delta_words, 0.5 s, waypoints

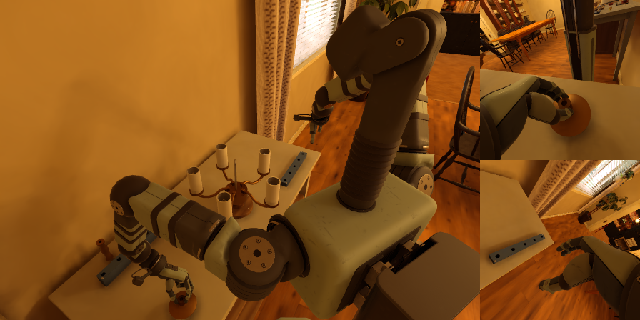R 289 550 891, 0 100 0, 28 0 96, 63, tips 12 1 105, 20 77 105, 5 77 105, -9 33 55. L -198 805 365, 14 83 -53, -96 0 -27, 16, tips 13 -24 104, 20 -52 105, 5 -54 106, -8 -34 52. Base. Camera 1642, -1 60 80, 100 2 0

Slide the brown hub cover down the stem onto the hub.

R right 0t500500500i500499500m500500500r500500500 L right 21 up 120 away 60 tipaway 1 ccw 9 close 15t501485495i499507498m500509497r500500497 B500500500
